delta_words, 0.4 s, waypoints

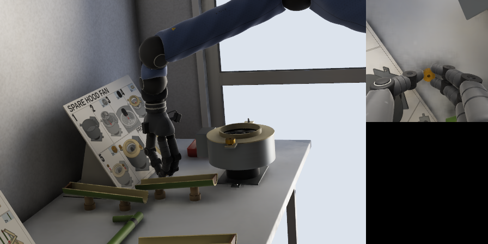R -113 582 1684, 0 100 1, 60 1 -80, 12, tips 0 -17 175, 15 16 177, -15 17 177. Base. Camera 1412, -2 26 97, 100 9 0

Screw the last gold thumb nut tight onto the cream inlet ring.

R left 1 up 15 tipaway 0 close 12t500514494i500488495m500487495 B500500500
